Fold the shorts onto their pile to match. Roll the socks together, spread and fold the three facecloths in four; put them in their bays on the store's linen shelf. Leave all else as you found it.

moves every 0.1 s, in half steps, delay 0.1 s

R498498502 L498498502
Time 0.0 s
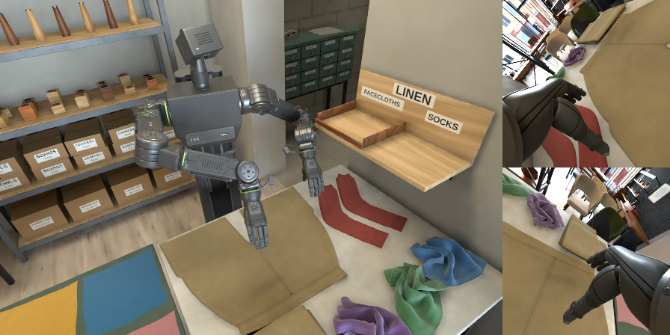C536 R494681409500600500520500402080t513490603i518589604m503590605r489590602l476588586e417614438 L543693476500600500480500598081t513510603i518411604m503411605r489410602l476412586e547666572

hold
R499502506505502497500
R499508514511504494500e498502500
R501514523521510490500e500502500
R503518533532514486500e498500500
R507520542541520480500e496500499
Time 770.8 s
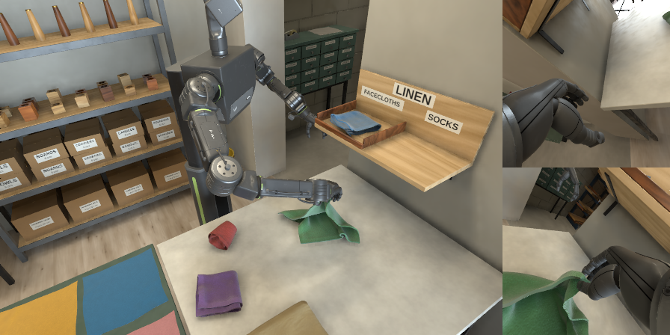C536 R558690457514597520558476578002t514534603i518549605m503549605r490544602l476546592e472629419 L567688563512599494411514543060t513497604i518424605m503425605r489424602l477423591e508634643

R513492554
R514498556
R516504559500502498500
R517508561
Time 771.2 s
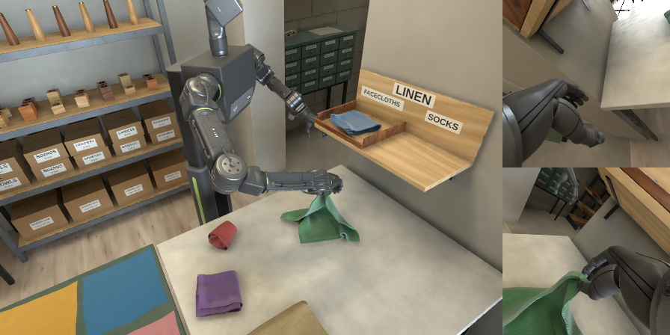C536 R561689466514597520558476578002t514534603i518549605m503549605r490544602l476546592e475629421 L567688563512599494411514543060t513497604i518424605m503425605r489424602l477423591e508634643

R517512563
R516514565500502500500e537506520
R517516563500504500500e538504521
R515518561
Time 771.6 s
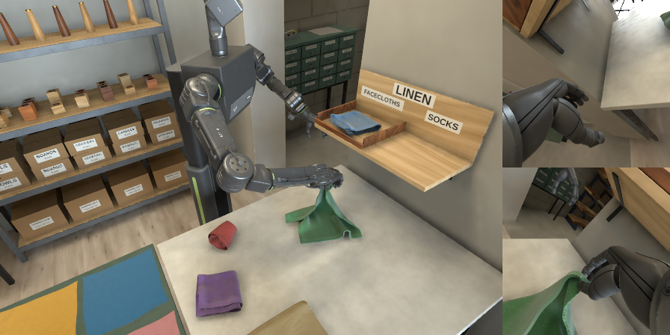C536 R564691476515597520559475577002t514534603i518549605m503549605r490544602l476546592e481630424 L567688563512599494411514543060t513497604i518424605m503425605r489424602l477423591e508634643

R511520560
R510520557500502500500
R508522555498502502500
R509526553
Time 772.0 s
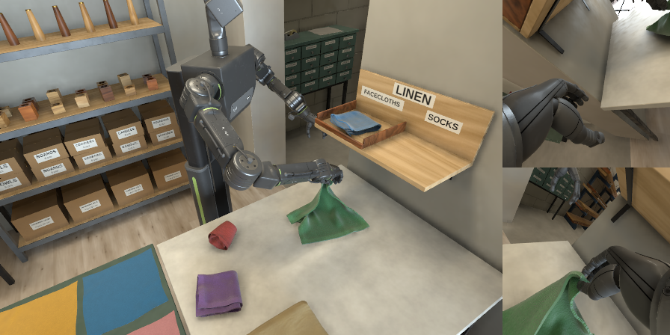C536 R566695485515597519560476576002t514534603i518549605m503549605r490544602l476546592e486632428 L567688563512599494411514543060t513497604i518424605m503425605r489424602l477423591e508634643

R509530551498502502500
R508536549498502502500
R506538548495502503500
R504542548
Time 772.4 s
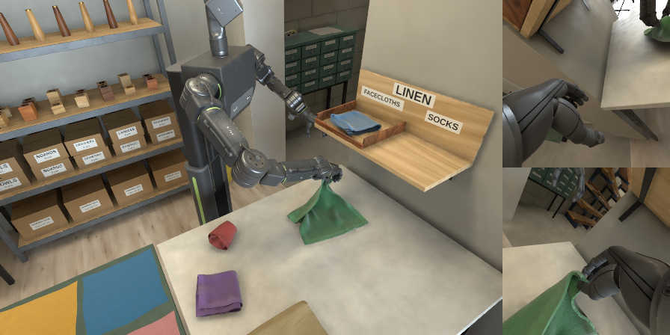C536 R568700493514597518561478576002t514534603i518549605m503549605r490544602l476546592e491634433 L567688563512599494411514543060t513497604i518424605m503425605r489424602l477423591e508634643

R504544548495500503500e532514542
R504548546e529518545
R503550542498502502500e525520546
R501544535498502502500e518520541
